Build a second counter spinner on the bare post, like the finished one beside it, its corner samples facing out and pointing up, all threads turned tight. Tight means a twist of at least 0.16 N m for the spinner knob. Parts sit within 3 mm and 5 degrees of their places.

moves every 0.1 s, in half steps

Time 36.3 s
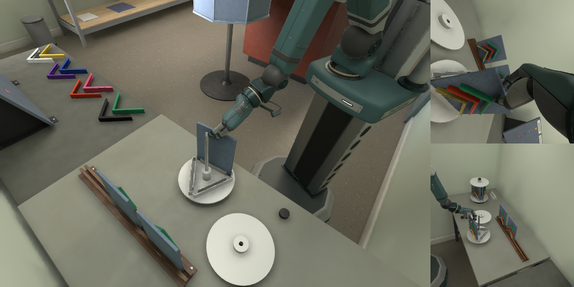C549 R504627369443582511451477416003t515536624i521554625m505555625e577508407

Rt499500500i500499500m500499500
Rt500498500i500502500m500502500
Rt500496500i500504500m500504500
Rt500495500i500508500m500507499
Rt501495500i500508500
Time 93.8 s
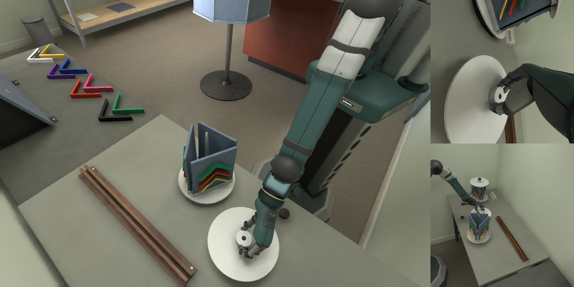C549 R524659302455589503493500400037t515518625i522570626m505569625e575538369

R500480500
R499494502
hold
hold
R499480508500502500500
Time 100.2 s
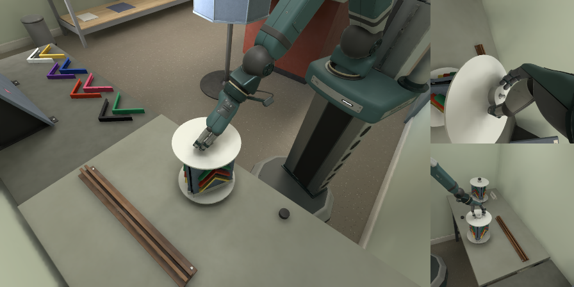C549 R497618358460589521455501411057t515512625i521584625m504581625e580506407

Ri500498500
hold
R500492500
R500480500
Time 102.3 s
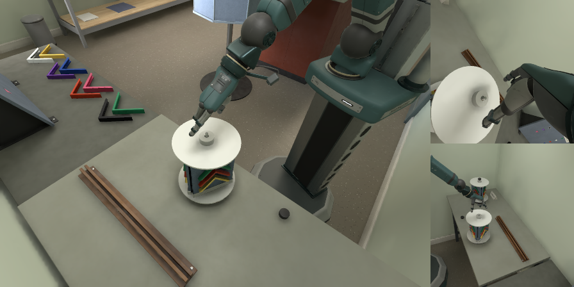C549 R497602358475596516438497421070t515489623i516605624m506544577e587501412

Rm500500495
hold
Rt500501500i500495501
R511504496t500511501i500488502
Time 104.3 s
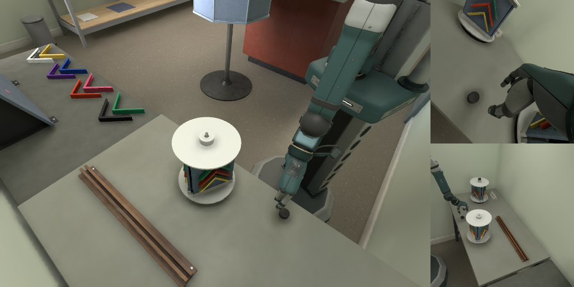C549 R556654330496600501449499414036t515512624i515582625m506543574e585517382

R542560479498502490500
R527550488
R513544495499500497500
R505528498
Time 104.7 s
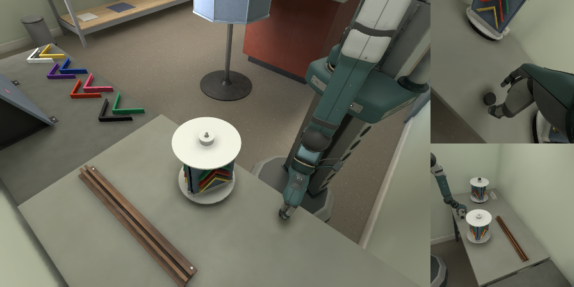C549 R560665328500600501448501414036t515512624i515582625m506543574e583526373

hold
hold
hold
hold
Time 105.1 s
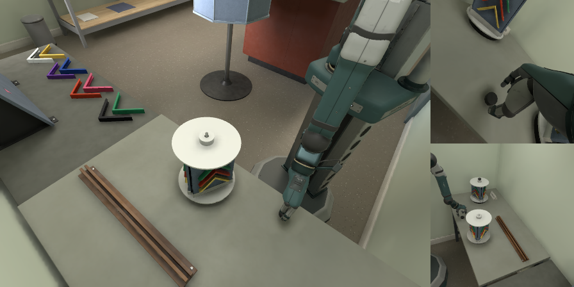C549 R561665327500600500448500414036t515512624i515582625m506543574e583527372

R498510499t500506500i500495500
R498520499
R498526499t500506500i500495500
R500528500t500504500i500495500
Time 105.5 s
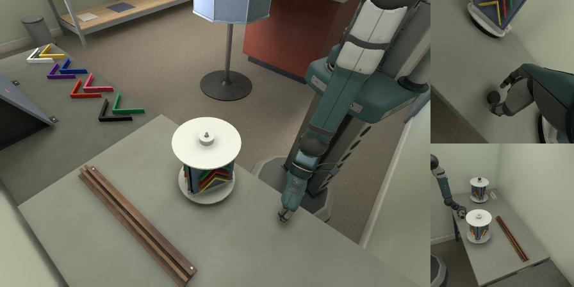C549 R560670327500600500448501414028t515517624i515577625m506543574e582530370

R500524500t500503500i500495500
R500520500t500503500
R500512500t500504500i500496500
R500506500i500496500
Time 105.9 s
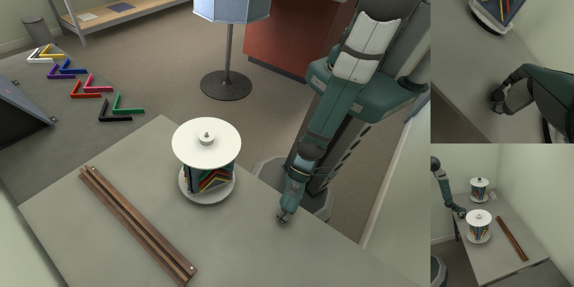C549 R560674327500600500448500414022t515521624i516572625m506543574e581534368

Rt500504500i500496500
Rt500504500i500496500
Rt500504500i500496500
Rt500501500i500498500
Rt500507498i500492498m500500498
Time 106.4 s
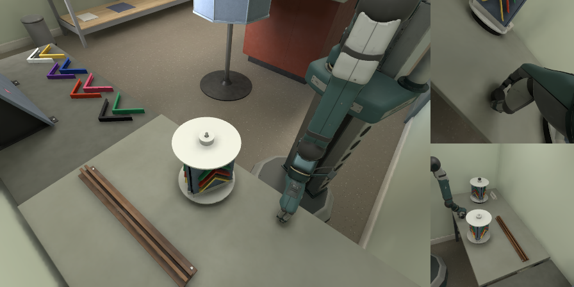C549 R560674327500600500448500414018t515523625i516569626m506543574e581535368

Rt500513497i501487496m500500497
Rt501515496i502485496m500500497
Rt501516496i502485496m500500497
Rm500500497
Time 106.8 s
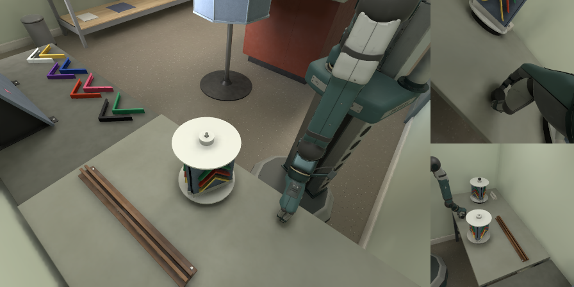C549 R560674327500600500448500414016t515525624i516568625m506544571e581535368

Rm500500497
R500498500m500500497
R500488500
R500476500m500500497
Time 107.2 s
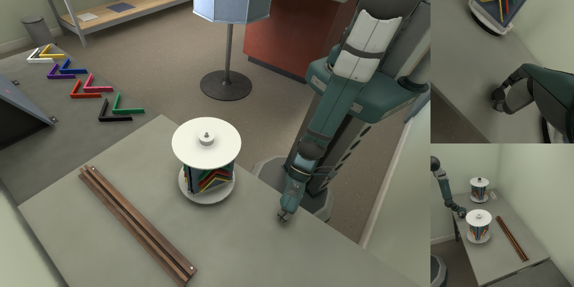C549 R560672327500600500448500414016t515525624i515568625m506544567e581534368

R499462502
R499452502m500500497
R500454500
R500466500
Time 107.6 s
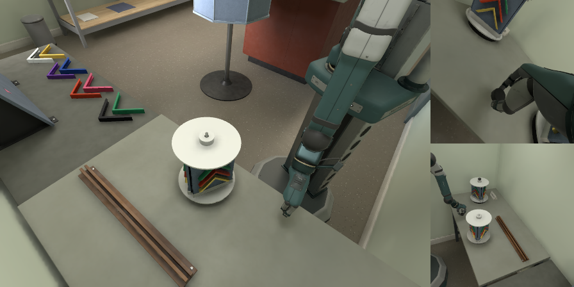C549 R560663327500600500448500414016t515525624i515568625m506544564e584526373

R500482500m500501498
hold
R500500500
hold
R497498501
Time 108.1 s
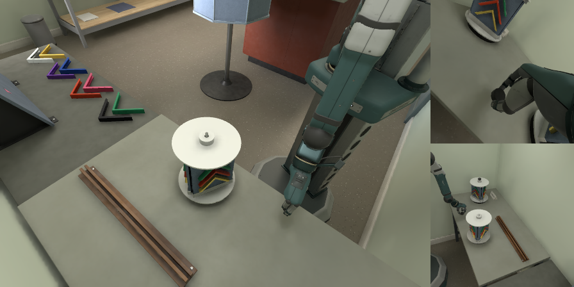C549 R560661327500600500448500414017t515525624i515568625m506545562e584524375

R491484505500502500500
R480466511500506500500
R464442517500510500500
R453424523500512500500
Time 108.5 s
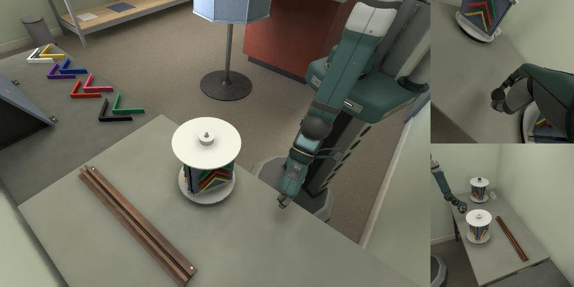C549 R555652330500600500444500417017t515525624i515568625m506545562e585518380

R446416529500514500500
R441414531500516500500
R439416530500516500500
R436416532500516500500
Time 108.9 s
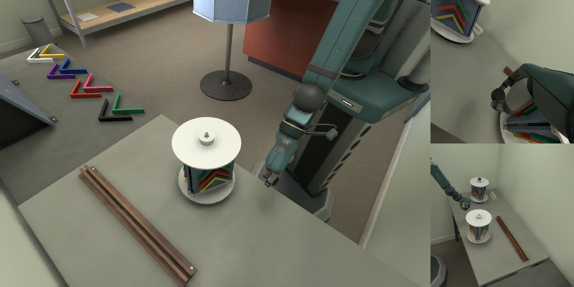C549 R542633336500600500434500425017t515525624i515568625m506545562e588507395

R432420536502516501500
R428422537502516501500
R424428539500518500500
R422436540500518500500
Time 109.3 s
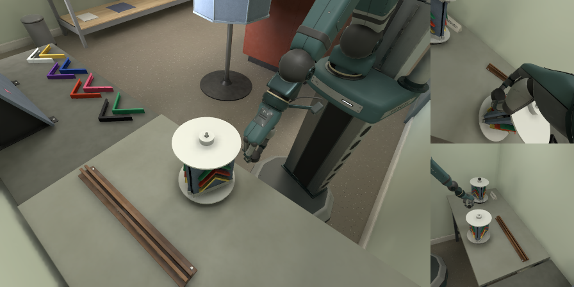C549 R527616344501600500425500434017t515525624i515568625m506545562e592501406

R416444544502518501500
R410450546500518500500
R408462548500520500500
R410474548500518500500
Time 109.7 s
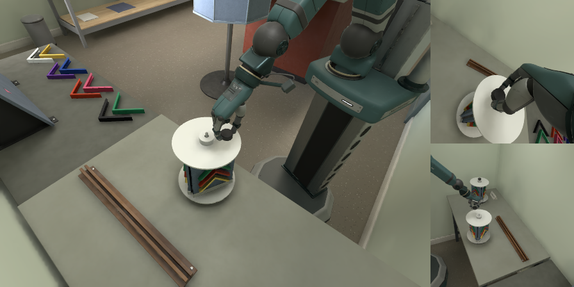C549 R508607353501600500416501446017t515525624i515568625m506545562e589501411

R423486543501514503500
R440498533499510502500
R465512520500506500500
R487524510500502500500
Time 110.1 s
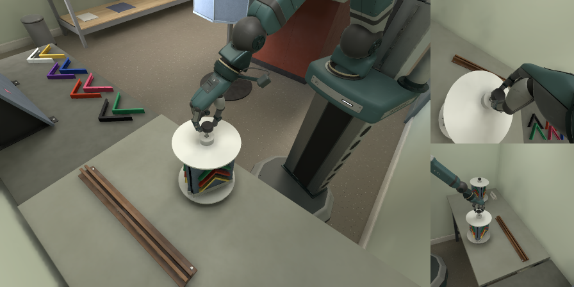C549 R497607358501600500413501451017t515525624i515568625m506545562e583503411

R496518505
hold
hold
hold
R500500500500500500500
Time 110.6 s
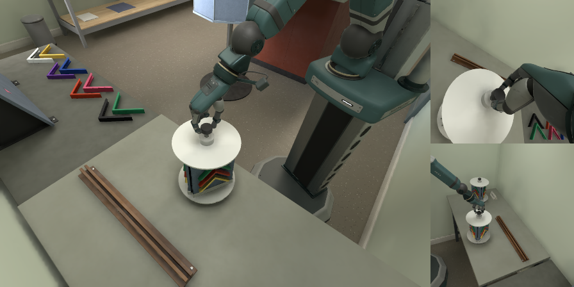C549 R497609359500600500413500451017t515525624i515568625m506545562e582504410

R500504500
R500508500
R501510498
R501508498
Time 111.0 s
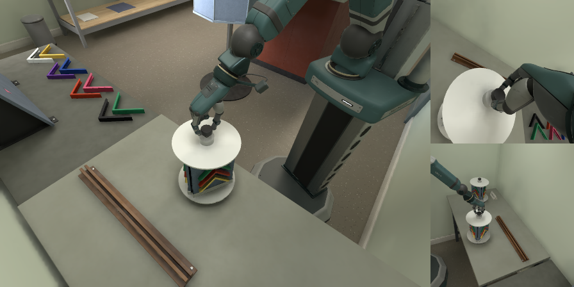C549 R497611358500600500413500451017t515525624i515568625m506545562e581505410

R502508501
R501508503
R500506500
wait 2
Rt501507499i501492499
R500502500t500501500i500500501
Rt500498500i500502500
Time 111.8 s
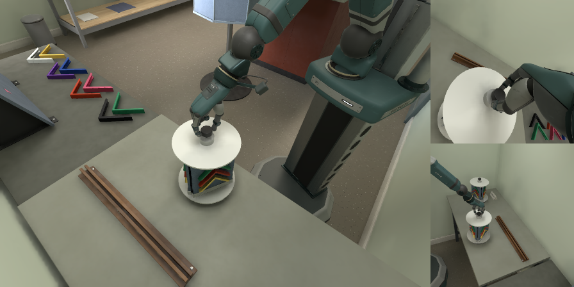C549 R497612358500600500413500451018t515524624i515569626m506545562e581505410

Rt500496500i500504500
Rt500496500i500504499
hold
Rt500498500i500503500m500499504
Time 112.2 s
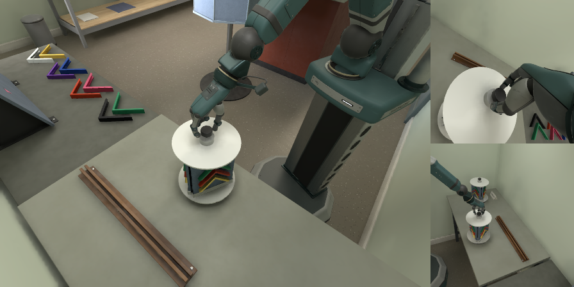C549 R497612358500600500413500451024t515520624i515573625m506545562e581505410

Rt500498500m500499506
Rm500501507
Rm500500506
Rm500500506
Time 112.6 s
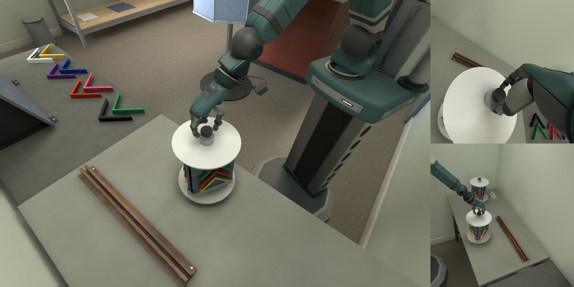C549 R497612358500600500413500451026t515519624i515575625m506544570e581505410

hold
hold
R489496495
R481494488499500502500m500500501
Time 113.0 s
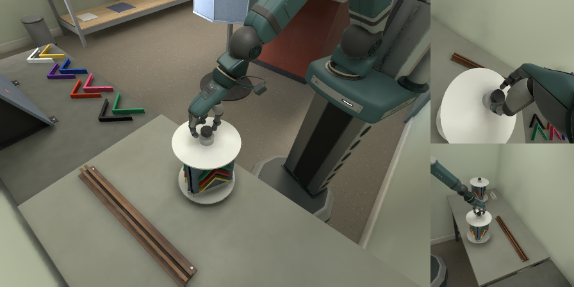C549 R495611358500600500413500451027t515518624i515575625m506544574e580505409

R486498477499498502500
R494498469500494500500t501503500
R487498468t502507500
R477500473t503510500
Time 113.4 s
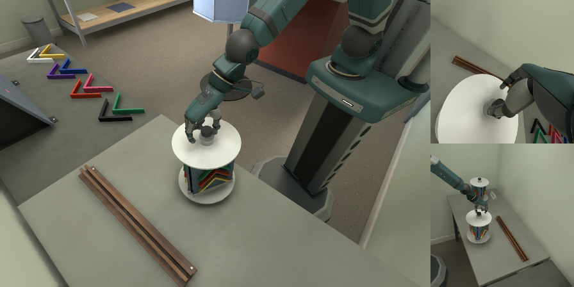C549 R493611352500600500414501449035t517509625i515575625m506544574e578507407

R466500483t500513500
R461500499499502502500t497515499
R469500517499504502500t493513499
R478502530499506502500t490507499
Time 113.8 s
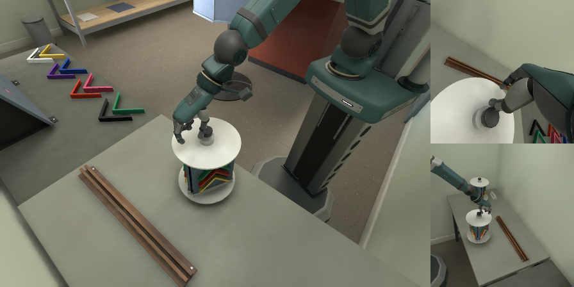C549 R486611353500600500413500451018t520527624i515575625m506544574e574510406

R496502535500506500500t491501499
R512502533500504500500t493496500
R525500524t496494500
R532500512t499490501
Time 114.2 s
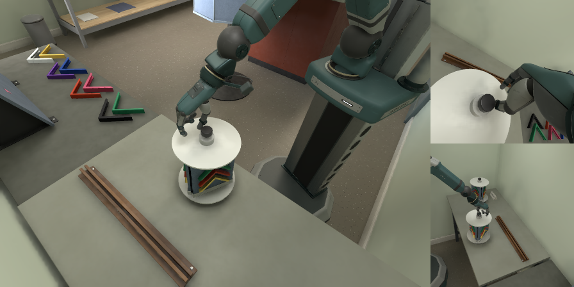C549 R489611359500600500411499454016t509528622i515575625m506544574e576508409

R532500496500496500500t502489501
R529500482500494500500t505488502
R521500472500494500500t509491502
R507500464500494500500t512497502
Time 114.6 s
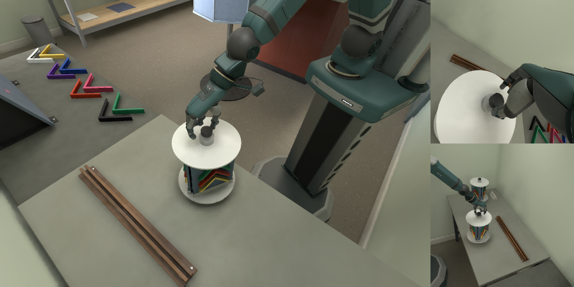C549 R495611355500600500413500450034t509511624i515575625m506544574e579506409

R489502465500496500500t512502501
R477502473t509507500
R467500486t504511500
R463498499499502502500t500513500
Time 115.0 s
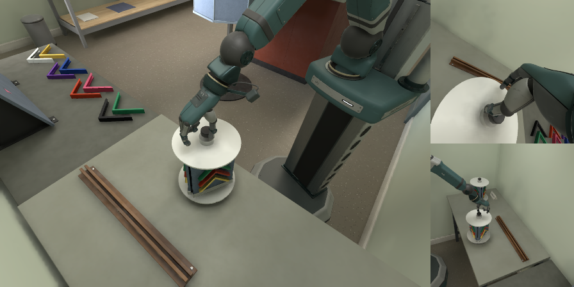C549 R490612351500600500414500449033t525511625i515575625m506544574e576509406

R468498514499506502500t497513499
R478502530500506500500t491509499
R492502538500506500500t489503499
R511502535500504500500t490497501
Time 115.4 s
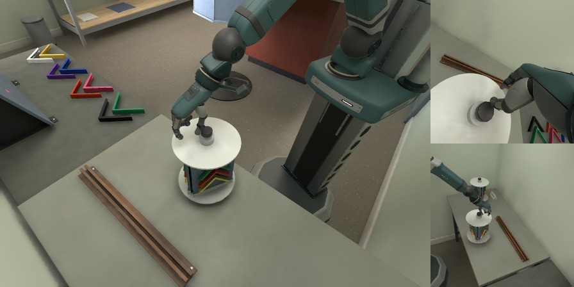C549 R486611357500600499411499454015t519529622i515575625m506544574e574509407

R527502524t491492501
R535502510500498500500t493488502
R536502496500496500500t497485502
R531502483500494500500t502484502
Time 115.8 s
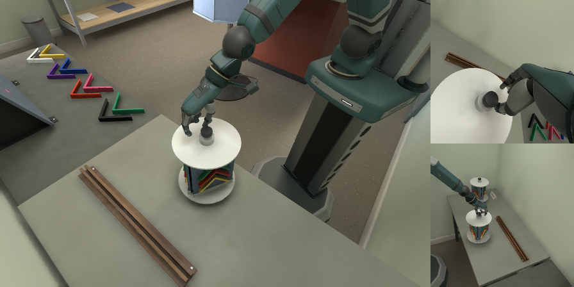C549 R492611359499600500412499452024t505521623i515575625m506544574e578506409

R521502470500492500500t507488502
R507500464500494500500t510494501
R491502466500496500500t511500501
R477502473t510506501
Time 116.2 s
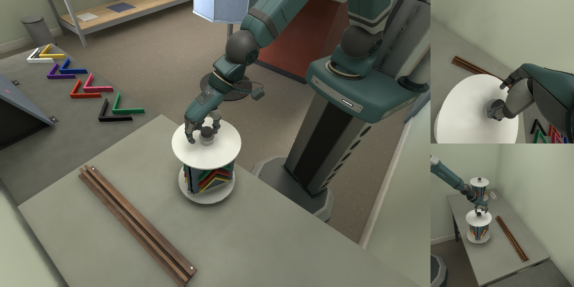C549 R493612352500600500414500449039t515505624i515575625m506544574e578507407

R468500484500502500500t507511500
R463500499t502514500
R467500516499506502500t497515499
R477502529499506502500t492513499
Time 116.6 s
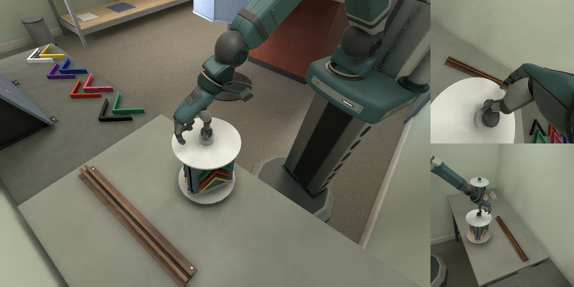C549 R487611353500600500412500452023t528521624i515575625m506544574e574510406

R492502538500506500500t488507500
R510502537500504500500t487499501
R527502524t489493501
R535502510502498501500t492489501
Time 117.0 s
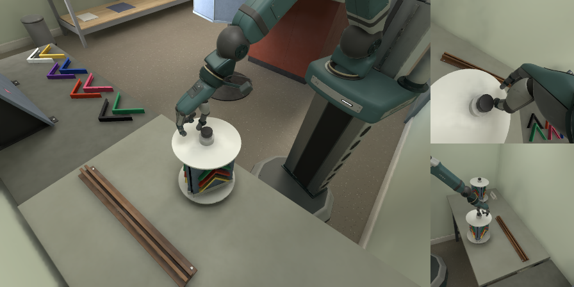C549 R489611359499600499411499454014t512530622i515575625m506544574e576508409

R535502495500496500500t497486502
R532502486500494500500t501485502
R531502489t506488502
R526500500t510494501
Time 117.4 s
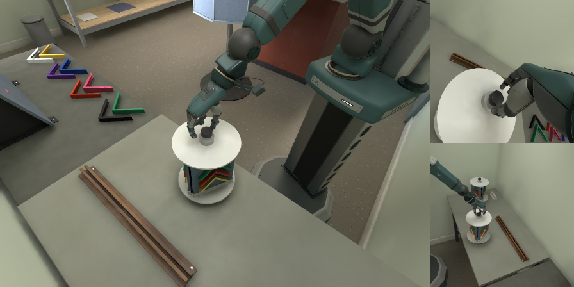C549 R496612358499600500413499451030t510514624i515575625m506544574e580506409

R515500506t507499500
Rt504504500
hold
hold
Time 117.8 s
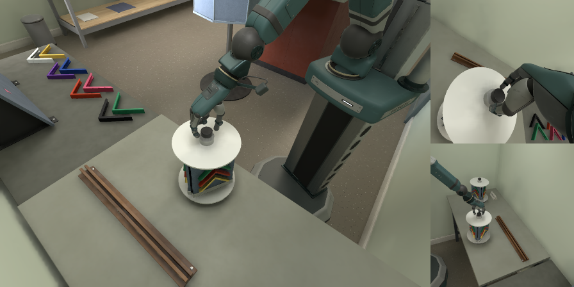C549 R497612358500600500413499451028t515517625i515575625m506544574e581505410

R487500494t500502500
R480502487501500498500
R486504477501496498500
R494500469500494500500t500504500
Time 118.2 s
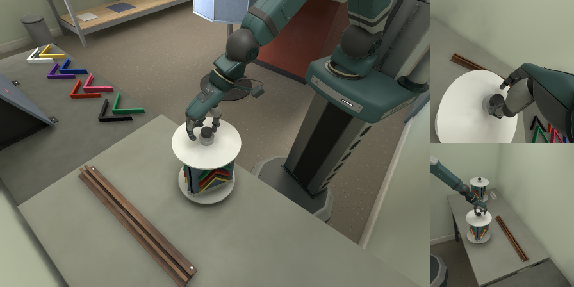C549 R494612355500600500413501450034t513510625i515575625m506544574e579507408

R487500468t502508500
R477502473t502512499
R466502483t500514499
R461502499499502502500t497516498
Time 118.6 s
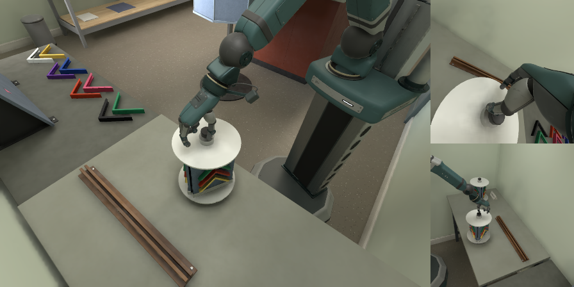C549 R490612350501600500414501450028t523517624i515575625m506544574e575509405

R467500516499504502500t493513498
R480500531500506500500t490507499
R496500535500506500500t492501500
R511500531t495497501
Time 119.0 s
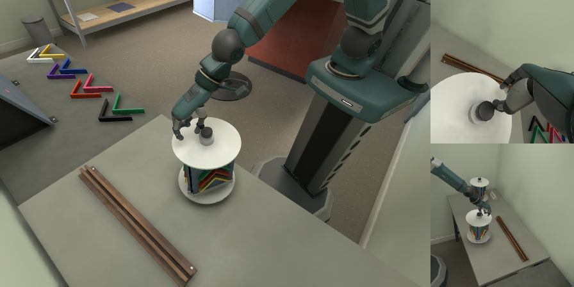C549 R486612357500600500411500453017t513527623i515575625m506544574e574510407

R523500523t498494501
R531502513t501492501
R536502498500496500500t503490502
R534502486500494500500t506489502
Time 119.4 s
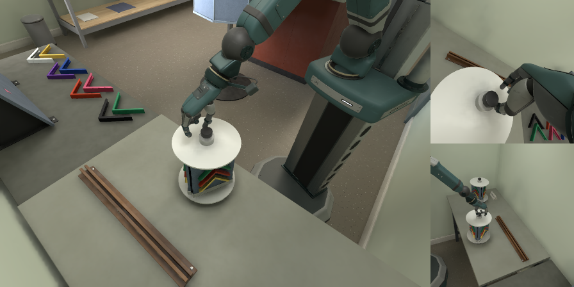C549 R492612359500600500412500452024t505521623i515575625m506544574e577507409

R530500491t510491502
R522500499t512496501
R511500505t508499500
Rt501502500
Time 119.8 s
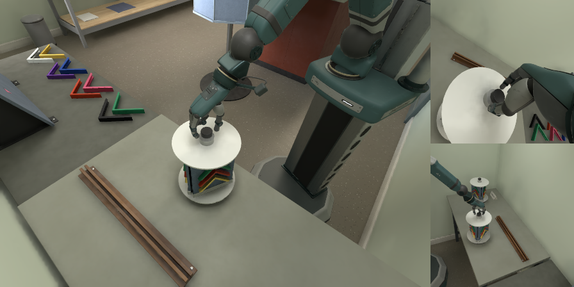C549 R496612358500600500413500451030t518515625i515575625m506544574e580505409

Rt498503500
Rt497503500
Rt498506500i500495500
hold
